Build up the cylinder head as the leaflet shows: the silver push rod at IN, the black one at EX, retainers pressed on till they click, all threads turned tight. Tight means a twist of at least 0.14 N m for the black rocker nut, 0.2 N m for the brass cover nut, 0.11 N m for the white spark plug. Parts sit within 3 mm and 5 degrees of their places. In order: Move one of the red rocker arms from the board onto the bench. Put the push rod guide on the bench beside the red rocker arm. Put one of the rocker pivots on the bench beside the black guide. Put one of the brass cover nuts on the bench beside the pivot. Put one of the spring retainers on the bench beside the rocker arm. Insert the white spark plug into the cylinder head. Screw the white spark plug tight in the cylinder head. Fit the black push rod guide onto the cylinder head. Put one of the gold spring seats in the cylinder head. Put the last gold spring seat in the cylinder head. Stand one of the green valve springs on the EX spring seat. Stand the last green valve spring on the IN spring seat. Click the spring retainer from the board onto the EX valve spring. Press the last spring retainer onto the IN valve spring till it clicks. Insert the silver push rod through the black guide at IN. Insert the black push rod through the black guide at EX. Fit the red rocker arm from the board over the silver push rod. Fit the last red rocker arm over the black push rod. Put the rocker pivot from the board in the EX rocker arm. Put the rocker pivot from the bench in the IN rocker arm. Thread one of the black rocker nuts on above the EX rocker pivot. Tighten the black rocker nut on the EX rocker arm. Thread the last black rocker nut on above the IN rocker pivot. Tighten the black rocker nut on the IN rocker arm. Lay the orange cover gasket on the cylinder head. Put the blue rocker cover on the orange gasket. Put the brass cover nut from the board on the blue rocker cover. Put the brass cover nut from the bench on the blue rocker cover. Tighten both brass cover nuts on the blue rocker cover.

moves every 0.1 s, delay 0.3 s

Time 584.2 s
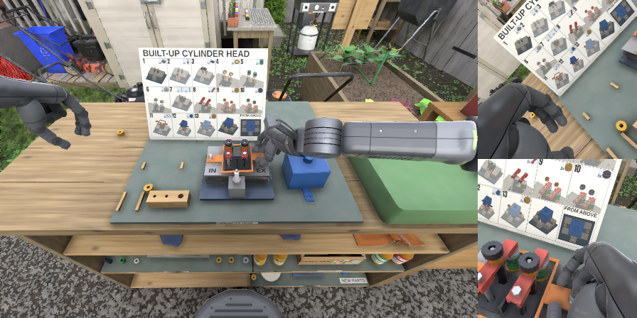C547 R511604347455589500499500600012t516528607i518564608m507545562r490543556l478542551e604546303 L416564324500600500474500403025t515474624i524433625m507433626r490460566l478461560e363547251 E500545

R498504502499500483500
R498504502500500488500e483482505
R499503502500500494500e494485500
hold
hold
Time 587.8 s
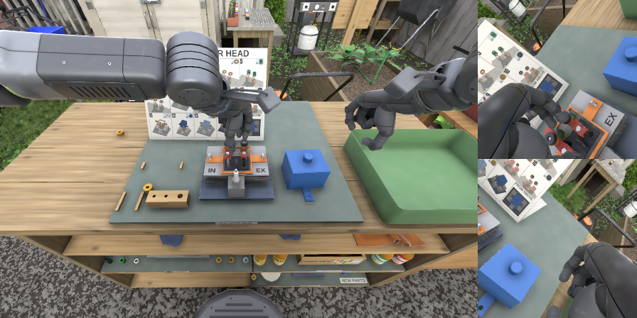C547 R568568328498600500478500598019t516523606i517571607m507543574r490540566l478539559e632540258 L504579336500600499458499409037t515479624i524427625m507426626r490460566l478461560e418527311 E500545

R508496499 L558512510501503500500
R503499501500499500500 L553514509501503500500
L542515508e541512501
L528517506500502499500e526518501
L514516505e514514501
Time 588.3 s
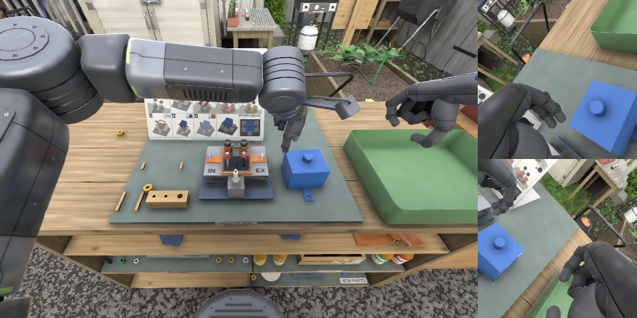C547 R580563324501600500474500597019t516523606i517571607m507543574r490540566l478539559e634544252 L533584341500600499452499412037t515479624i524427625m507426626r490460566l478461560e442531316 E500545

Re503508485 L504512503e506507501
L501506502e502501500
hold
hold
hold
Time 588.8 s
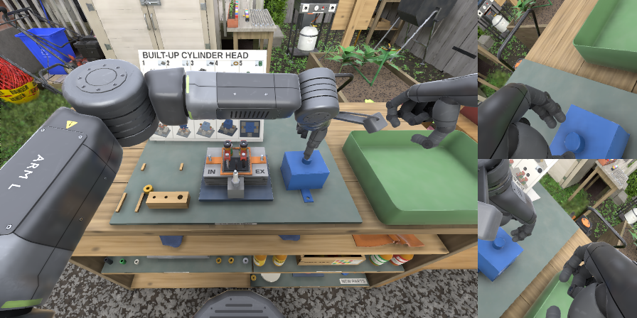C547 R580564324501600500474500596019t516523606i517571607m507543574r490540566l478539559e634544252 L546592343500600500450500414037t515479624i524427625m507426626r490460566l478461560e454543318 E500545

hold
hold
R498500502
R498499503
L500501502
hold
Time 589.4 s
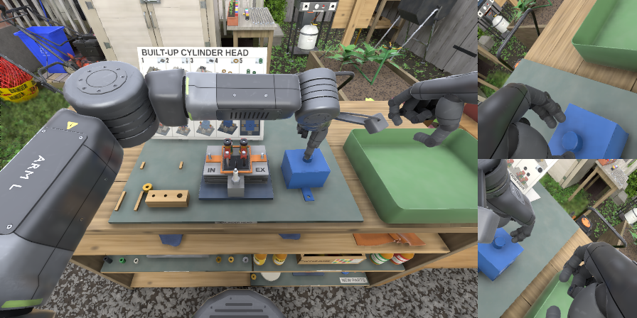C548 R580563323500600500474500596019t516523606i517571607m507543574r490540566l478539559e634544252 L547591342500600500450500414037t515479624i524427625m507426626r490460566l478461560e454543318 E500545

hold
L500506502
L500511502
L500514501e502503500
L500515501e502511501
L500513502e502507500
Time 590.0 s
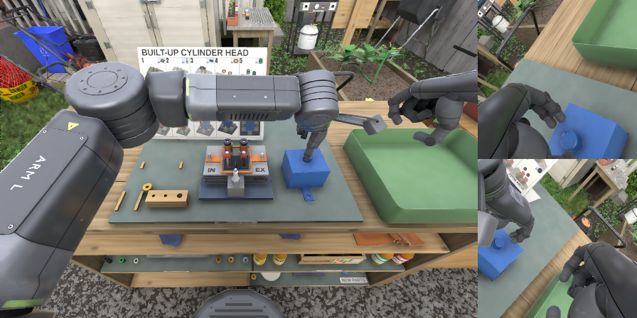C548 R580562324500600500474500596019t516523606i517571607m507543574r490540566l478539559e634543252 L546593342500600500450500414037t515479624i524427625m507426626r490460566l478461560e454544318 E500545

L500510502e502501500
hold
hold
hold
Lt500497500i500503500m500503500
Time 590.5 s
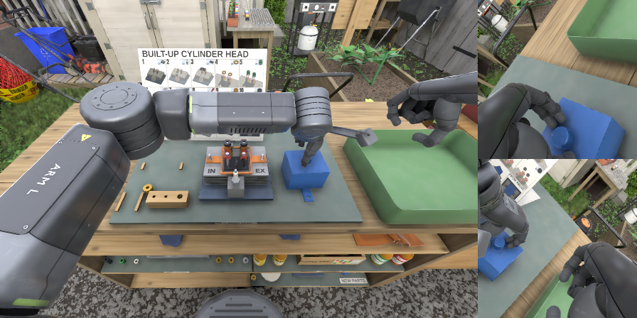C548 R580563323500600500474500596019t516523606i517571607m507543574r490540566l478539559e634544252 L546598342500600500450500414037t515479624i524427625m507427625r490460566l478461560e454550319 E500545

Lt500495500i500505500m500505500
Li500505500m500505500
Lt500496500i500505500m500505500
Lt500496500i500505500m500505500
Li500505500m500505500
Lt500496500i500505500m500505500
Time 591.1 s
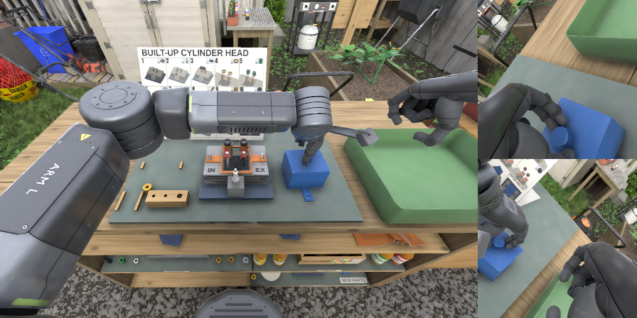C548 R580562324500600500474500596019t516523606i517571607m507543574r490540566l478539559e634543252 L546599342500600500450500414028t515475624i524432625m507431625r490460566l478461560e454550319 E500545

Lt500501500i500506500m500505500
Lt500499500i500501500m500501500
Lt501488497i499505498m499504498r500500499l501500499
Lt502476493i498508497m499508496r500500497l501500497
Lt503470489i498513495m499512494
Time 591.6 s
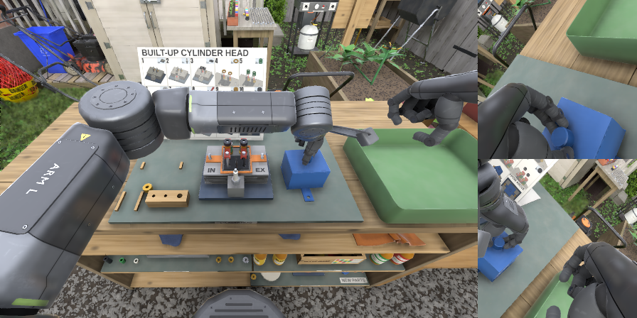C548 R580563324500600500474500596019t516523606i517571607m507543574r490540566l478539559e634543252 L546598342500600500450500414021t515474625i524438626m507438626r490460566l478461560e454550319 E500545

Lr500500497l501500497
Li498515495m500513495r500500497l501500498
L501500502l500500498
Lr500500497l500500498
hold
Lm499513494r500499497l500499498
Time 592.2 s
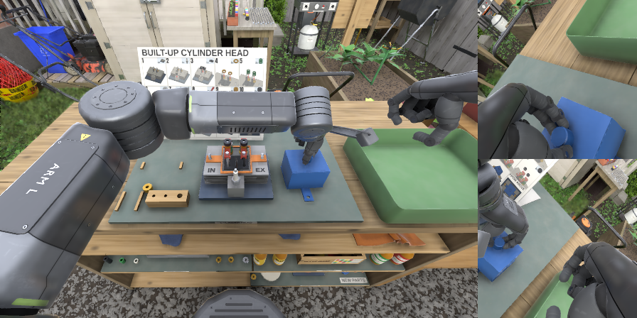C548 R580562324500600500474500596019t516523606i517571607m507543574r490540566l478539559e634543252 L546598342500600500450500414017t515471624i524438625m506439625r490460561l479461555e454550319 E500545

hold
L500500502
L500497502r500499499l500499498
L500492502
L500483502
L500474502r499499499
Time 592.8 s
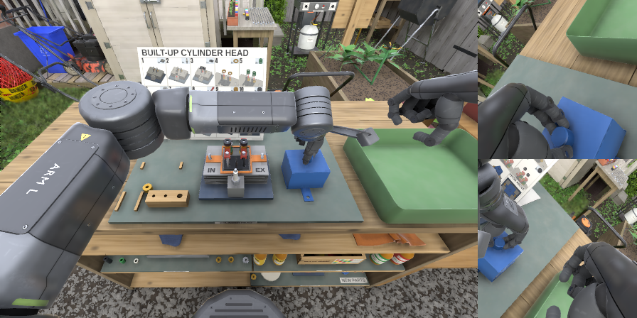C548 R580562323500600500474500596019t516523606i517571607m507543574r490540566l478539559e634543252 L546598342500600500450500414017t515471624i525438626m506439625r490459557l478459552e454550319 E500545

L500464502
L500459502
L498459502500498500500e503462493
L494460502500494500500e501455490
L484466503500486500500e498455489
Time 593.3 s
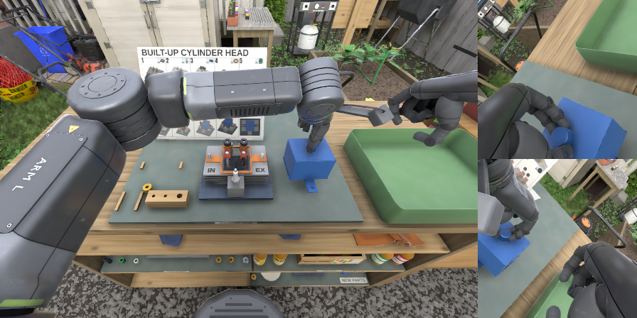C548 R580562323500600500474500596019t516523606i517571607m507543574r490540566l478539559e634543252 L546583342500600500450500414017t515471624i525438626m506439625r490458556l478459551e454543318 E500545

L472474504499477500500e493463490
L461478506499467500500e490467490
L454484506499460500500e492470490
L451486507500457501500e493471489
L450486507500456501500e495467486
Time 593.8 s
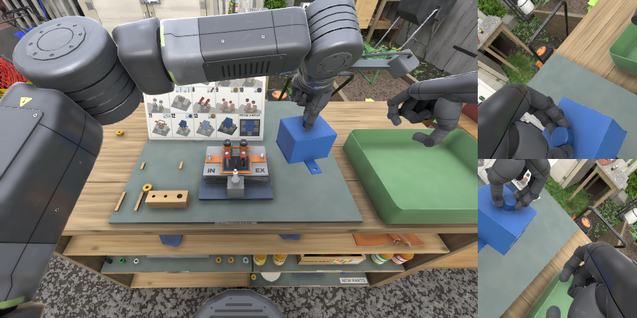C547 R580563324500600500474500596019t516523606i517571607m507543574r490540566l478539559e634543252 L535567343500600500481500402017t515471624i525438626m506439625r490458556l478459551e450528315 E500545

L450487506499456501500e495459480
L450487507499456501500e496452474
L455491506500460501500e498457474
L461497506500465500500e498469480
L474505505499477500500e497483488
